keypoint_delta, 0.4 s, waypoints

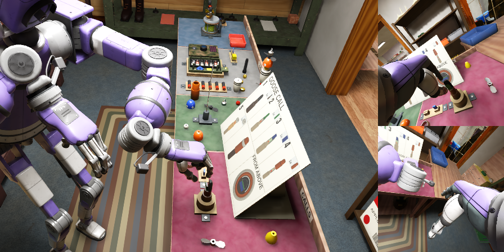R -190 521 463, 0 100 0, 87 0 -49, 96, tips 15 -12 123, 21 106 124, 4 106 125, -13 107 122. L 81 670 536, 39 92 0, -92 38 -10, 12, tips 15 -28 124, 15 -66 125, 6 -44 74, -10 -40 66. Base. Camera 808, 5 67 74, 100 -7 0

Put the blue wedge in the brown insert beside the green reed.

R500500500 L493499522500501507507497487t500500499i499499500m500500500r500500500 B500500500
